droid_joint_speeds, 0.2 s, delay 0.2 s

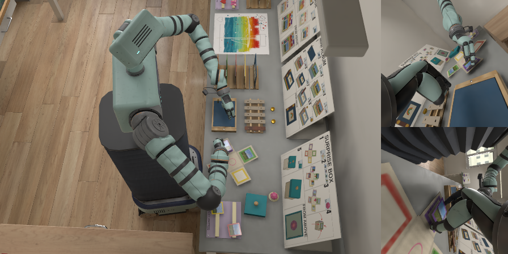R joints 49 60 -97 110 -41 0 49, 330 -124 20, 47 26 -84, -30 95 12, 34, tips 13 7 105, 13 70 105, 5 37 61. L joints 48 45 -81 104 45 -11 16, 376 -1 70, 12 -39 -91, -29 87 -40, 0, tips 18 -37 68, 15 -40 104, 5 -37 62. Torso joints 333. Base. Camera 182 -855 1603, 0 48 -88, 99 -11 -6

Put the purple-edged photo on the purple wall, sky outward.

[0.00, 0.00, 0.00, 0.00, 0.00, 0.00, 0.00, 0.52, 0.001, -0.017, 0.000, 0.000, 0.015, 0.000, 0.000, 0.000, 0.005, 0.00, 0.00, 0.00, 0.00, 0.00, 0.00, 0.00, 1.00, 0.000, 0.000, 0.000, 0.000, 0.000, 0.000, 0.000, 0.000, 0.000, 0.000, 0.000, 0.000, 0.00]
